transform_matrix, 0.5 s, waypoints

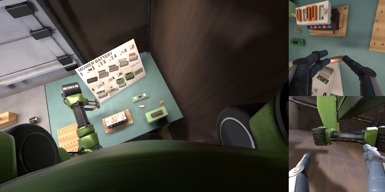R -1 -227 1275, -13 -2 99, -99 3 -13, 126, tips 0 -75 146, 12 74 147, -12 74 147. L 371 292 969, -3 -39 -92, -23 90 -38, 33, tips 0 23 147, 12 -31 147, -12 -24 146. Base. Head -7 68. Camera 86 -7 1794, 37 -4 -93, -12 -99 0
right matrix: 0.022 -0.991 -0.132 -0.001 0.999 0.025 -0.019 -0.227 0.023 -0.131 0.991 1.275; gripper: 0.126; thumb: 0.000 -0.075 0.146; index: 0.012 0.074 0.147; middle: -0.012 0.074 0.147
left matrix: -0.974 -0.227 -0.028 0.371 -0.198 0.898 -0.393 0.292 0.115 -0.377 -0.919 0.969; gripper: 0.033; thumb: 0.000 0.023 0.147; index: 0.012 -0.031 0.147; middle: -0.012 -0.024 0.146
base: 0.000 0.000 0.000
head: -0.120 1.191

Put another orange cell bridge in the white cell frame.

right matrix: 0.023 -0.991 -0.132 -0.001 1.000 0.025 -0.019 -0.227 0.022 -0.131 0.991 1.275
left matrix: -0.850 0.480 -0.214 0.331 0.511 0.851 -0.123 0.216 0.123 -0.214 -0.969 0.992; gripper: 0.019; thumb: 0.000 0.017 0.145; middle: -0.012 -0.016 0.144
head: -0.121 1.189
